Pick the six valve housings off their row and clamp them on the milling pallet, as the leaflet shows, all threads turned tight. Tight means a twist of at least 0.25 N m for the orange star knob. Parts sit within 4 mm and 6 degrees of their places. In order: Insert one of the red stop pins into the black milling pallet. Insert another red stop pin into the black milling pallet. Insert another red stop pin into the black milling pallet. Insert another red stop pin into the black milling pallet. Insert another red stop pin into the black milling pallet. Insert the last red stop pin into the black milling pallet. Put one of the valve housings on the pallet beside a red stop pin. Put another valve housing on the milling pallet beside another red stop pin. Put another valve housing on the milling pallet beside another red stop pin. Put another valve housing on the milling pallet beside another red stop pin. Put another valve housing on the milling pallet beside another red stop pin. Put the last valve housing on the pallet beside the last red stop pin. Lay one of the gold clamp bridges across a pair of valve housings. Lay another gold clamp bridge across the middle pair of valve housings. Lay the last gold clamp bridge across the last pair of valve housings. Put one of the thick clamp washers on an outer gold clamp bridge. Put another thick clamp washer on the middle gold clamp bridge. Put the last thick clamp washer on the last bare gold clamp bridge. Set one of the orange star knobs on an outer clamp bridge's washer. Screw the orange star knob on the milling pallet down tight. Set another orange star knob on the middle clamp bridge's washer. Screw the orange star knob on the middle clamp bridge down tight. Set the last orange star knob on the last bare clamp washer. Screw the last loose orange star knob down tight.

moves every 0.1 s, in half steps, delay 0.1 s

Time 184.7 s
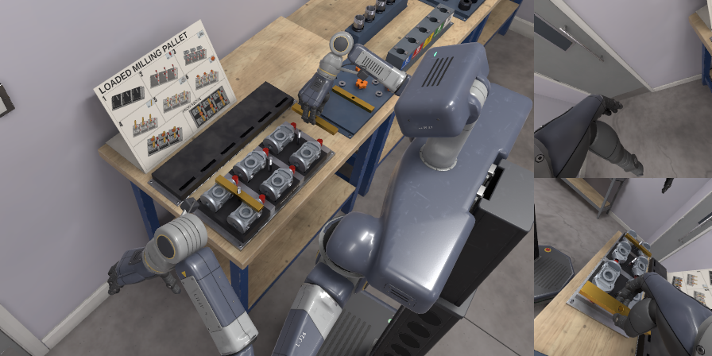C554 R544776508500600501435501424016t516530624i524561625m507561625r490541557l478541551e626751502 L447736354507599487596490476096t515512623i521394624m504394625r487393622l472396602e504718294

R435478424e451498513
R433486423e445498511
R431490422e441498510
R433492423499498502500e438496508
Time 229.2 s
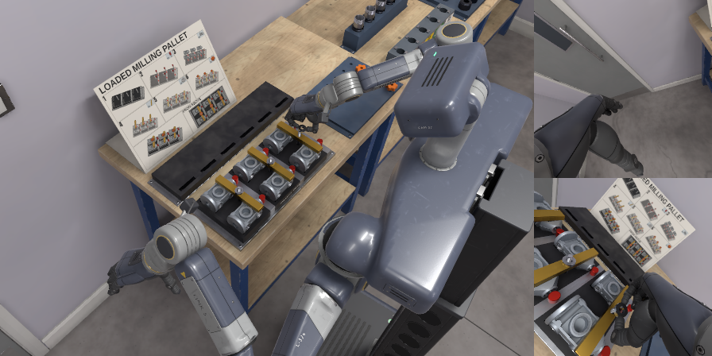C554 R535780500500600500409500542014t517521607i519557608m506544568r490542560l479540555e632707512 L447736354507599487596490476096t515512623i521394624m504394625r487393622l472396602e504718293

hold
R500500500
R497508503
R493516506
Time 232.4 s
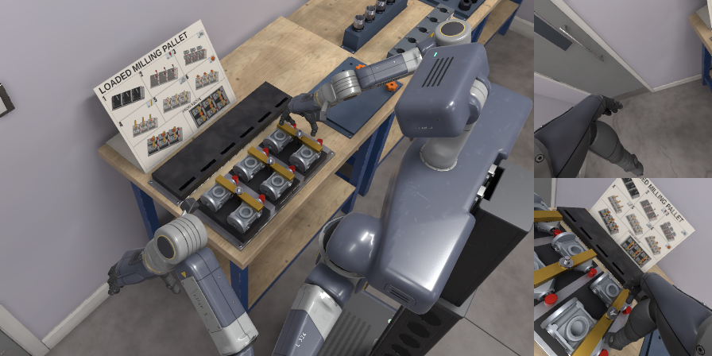C554 R534779501500600500409500542084t516494624i520604625m504581623r490540566l479539559e630706512 L447736354507599487596490476096t515512623i521394624m504394625r487393622l472396602e504718294

Rt500496499m502516500
hold
R504498502t499506501i501495501m500495500
R512492512500498500500t499513501i500488501m500488500
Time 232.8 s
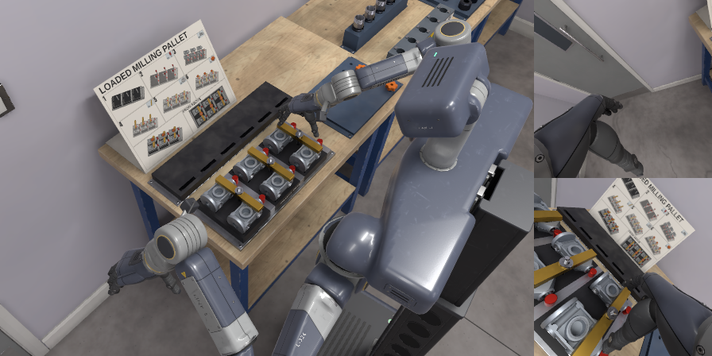C554 R534779501500600500409500542096t516488623i523604625m506606625r490540566l479539559e630706512 L447736354507599487596490476096t515512623i521394624m504394625r487393622l472396602e504718294

R525486528500496500500t500515501m500488500
R543488547500492500500t500512500i500494499m500488500
R558492562500488500500t500511500i500493499m500488500
R566496574500486500500t500506500i500490500m500495500
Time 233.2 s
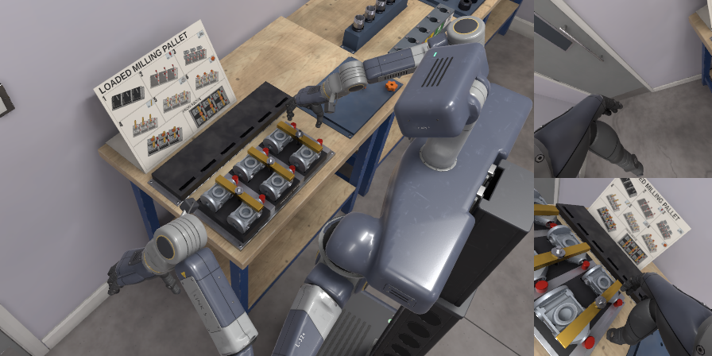C554 R540777509500600500408500538070t515505624i523592626m506589625r490540566l479539559e637701509 L447736354507599487596490476096t515512623i521394624m504394625r487393622l472396602e504718294

R566498579500486500500t500505500i500497500m500495500
R568500580500486500500t500502500i500496500
R569502578500484500500t500503500i500500499
R570506576500484500500t500501500i500499500e547560472
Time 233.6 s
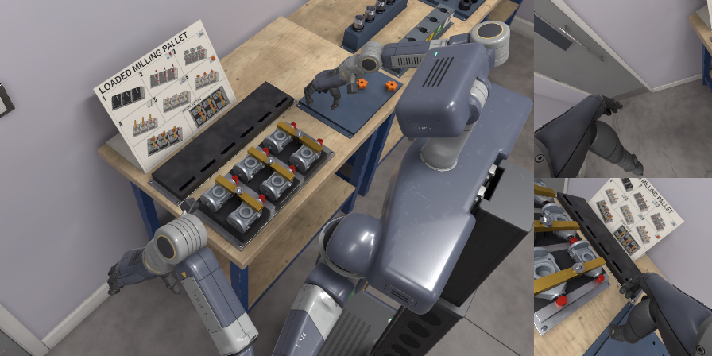C554 R555777526500600500404500529057t515511624i523584626m506583625r490540566l479539559e649698501 L447736354507599487596490476096t515512623i521394624m504394625r487393622l472396602e504718294

R570508576500486500500t500502500i500499500m500498500e528558481
R567510577500486500500t500499500m500499500e516552487
R567512577502484501500m500501500e503546497
R567516577502484501500m500501500e494540504
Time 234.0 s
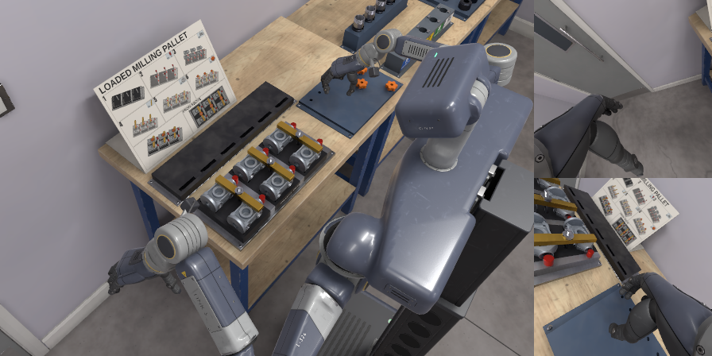C554 R570779543500600500402500518055t515512624i523583625m506581625r490540566l479539559e657711497 L447736354507599487596490476096t515512623i521394624m504394625r487393622l472396602e503718294

R568518575501486498500
R568520575501486498500
R566522574500486500500
R561522570501488498500e459518528
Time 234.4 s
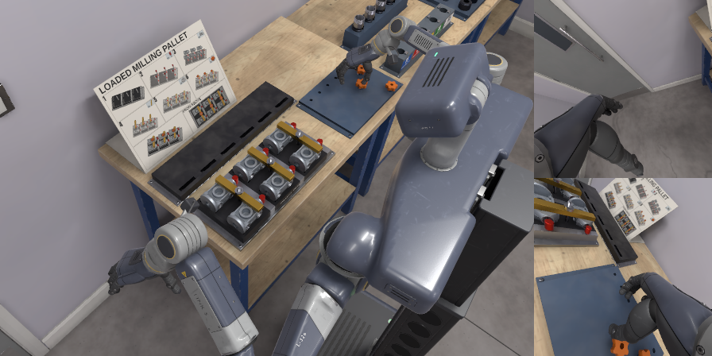C554 R584783560499600500400500507056t515511624i523583625m506582625r490540566l479539559e654720498 L447736354507599487596490476096t515512623i521394624m504394625r487393622l472396602e503718294

R552524562501490498500e454510530
R535528539503492499500
R519528517
R510516507
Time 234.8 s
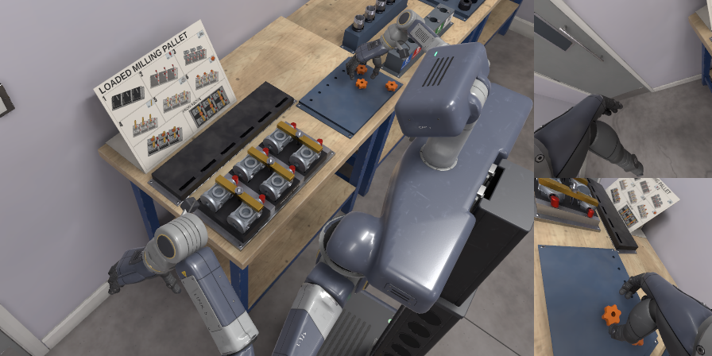C554 R594790571500600500400500500056t515511624i523583625m506582625r490540566l479539559e646724504 L447736354507599487596490476096t515512623i521394624m504394625r487393622l472396602e503718294

hold
hold
R501498498500500500500
hold
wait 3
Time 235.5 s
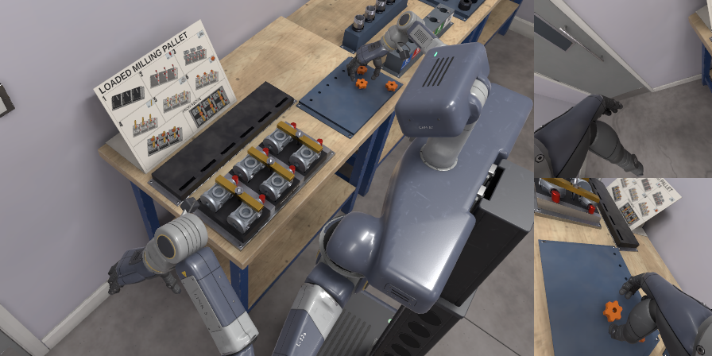C554 R594791572500600500400500500056t515511624i523583625m506582625r490540566l479539559e644726504 L447736354507599487596490476096t515512623i521394624m504394625r487393622l472396602e503718294

hold
R499498497
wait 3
R503506499t500505500i500495500m500495500
R503516497
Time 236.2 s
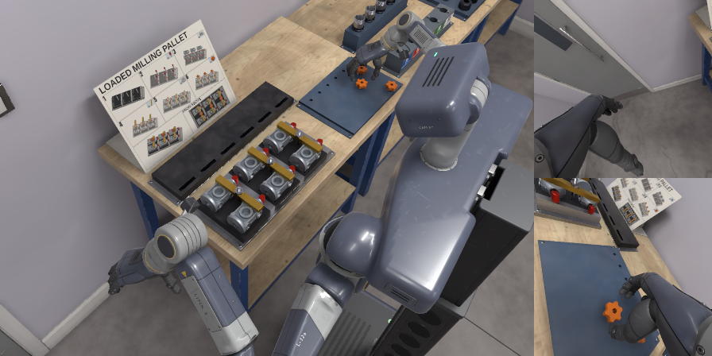C554 R594791572500600500400500500056t515511624i523583625m506582625r490540566l479539559e644726504 L447736354507599487596490476096t515512623i521394624m504394625r487393622l472396602e503718294

R502522496t500505500i500495500m500495500
R501524498t500504500i500495500m500495500
R501520498t500504500i500495500m500495500
R501512498t500504500i500495500m500495500
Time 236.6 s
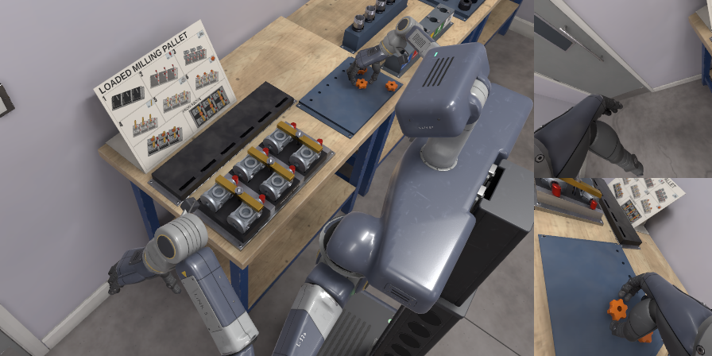C554 R594796572500600500400500500043t515518624i523575626m506575625r490540566l479539559e643728504 L447736354507599487596490476096t515512623i521394624m504394625r487393622l472396602e503718294

R501504498t500504500i500495500m500495500
Rt500504500i500495500m500495500
Rt500504500i500495500m500495500
Rt499500500i500495500m500499500
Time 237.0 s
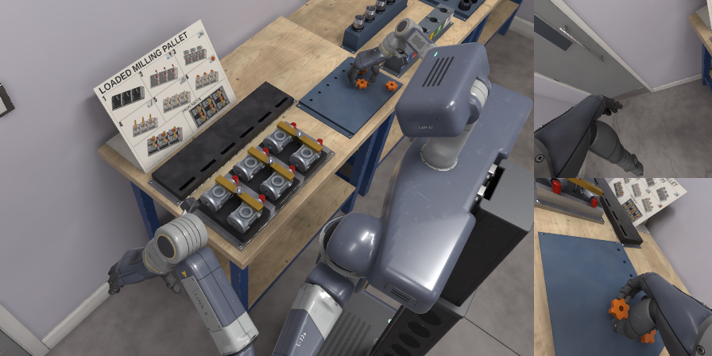C554 R594797572500600500400500500033t515521625i523569626m506569626r490540566l479539559e643729504 L447736354507599487596490476096t515512623i521394624m504394625r487393622l472396602e503718294

Rt500502500i500499500m500499500
Rt501511498i500496499m500495498r500500499l500500499
Rt502519496i499493498m500492497r500500497l500500497
Rt501517496
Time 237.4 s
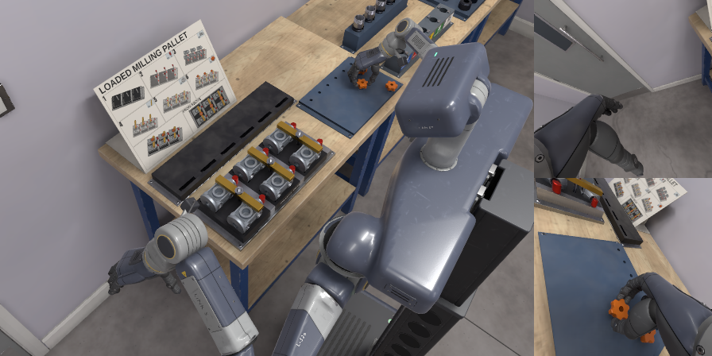C554 R594797572500600500400500500031t515522625i524568626m506568625r490540565l479539559e643729504 L447736354507599487596490476096t515512623i521394624m504394625r487393622l472396602e503718294

R501496498t501517496i499492498m500491497r500500497l501501497
R500484496r500500497
R494468489500498500500i499491498r500500497l501501498e511480500
R477460468500490500500r500500497l500500498e519472495
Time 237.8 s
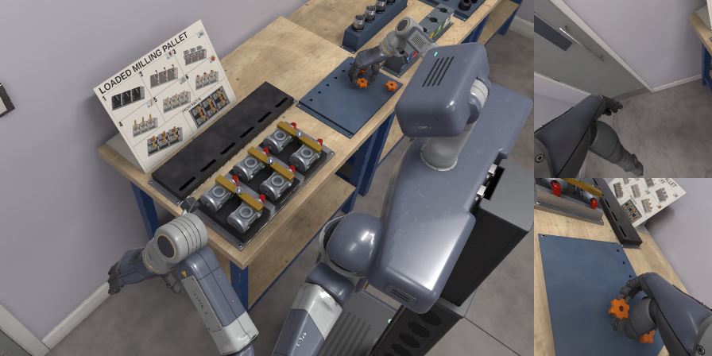C554 R594795571500600500400500500030t515523624i524567626m506568625r490540561l479540555e643729504 L447736354507599487596490476096t515512623i521394624m504394625r487393622l472396602e503718294

R458460447500484500500t502518496l500500498
R444464428500478500500m499491497r500501497l500500498
R436468420500476500500t502520495i499491497m499490497l500501498e517484490
R434472417500476500500i499490497e507484499
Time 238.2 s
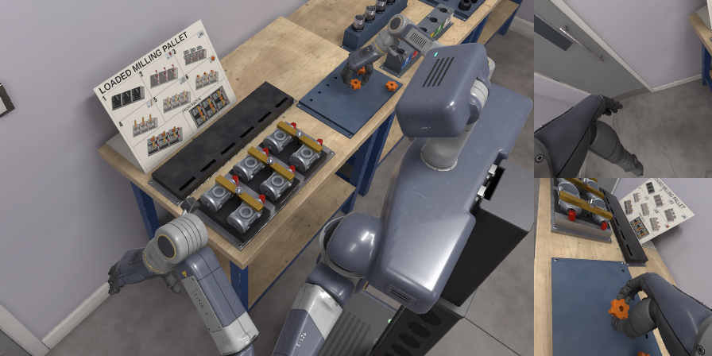C554 R584787559500600500401500487029t515523625i524567626m506568625r490540558l479540552e648724502 L447736354507599487596490476096t515512623i521394624m504394625r487393622l472396602e503718294

R434474417499474502500t502522494i499489497m500489496r500501499l500501499e502486501
R434474417499474502500l500501499e495484507
R435472418498474499500t502523493i498489497r499501499e489484510
R434472417498476499500r499501499e480488515
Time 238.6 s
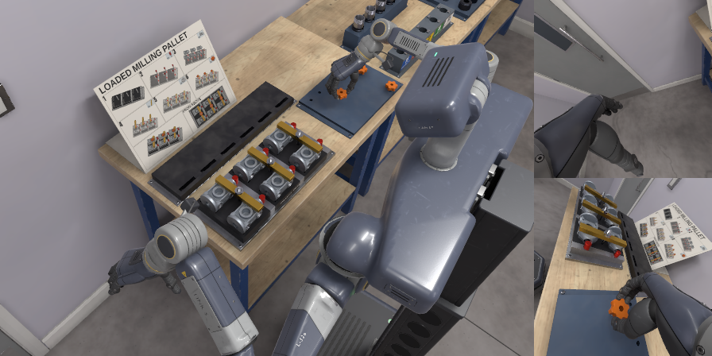C554 R569782541500600501405500468029t515523625i524567625m506567625r490541557l478542551e649720502 L447736354507599487596490476096t515512623i521394624m504394625r487393622l472396602e503718294

R434472417499476502500e478486516
R435474418499474502500e475486518
R435474418499474502500e464490522
R435474418500476500500e457490525
